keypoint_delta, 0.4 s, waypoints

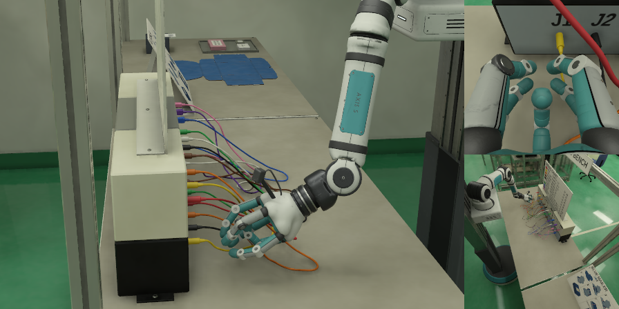R 4 651 1240, -84 53 -10, 35 69 64, 29, tips 0 -25 147, 24 -8 146, 13 17 146, 13 -17 93, -19 -7 147. Base. Camera 716, 0 35 94, 100 0 0

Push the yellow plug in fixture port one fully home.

R626457529501503502497496496t500500500i500500500m500500500r500500500l500500500 B500500500
